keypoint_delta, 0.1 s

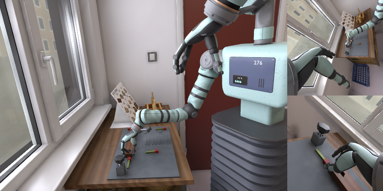R -115 512 782, -1 98 -22, -96 -7 -26, 16, tips 22 17 105, 17 60 106, 5 33 90. L 124 63 416, 0 100 0, 72 0 -70, 81, tips 13 10 103, 18 -89 104, 3 -90 105. Base. Camera 557, -2 27 96, 100 8 0

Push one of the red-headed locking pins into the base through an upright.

R499508500496499498505499500t500500500i500500500m500496496 B500500500
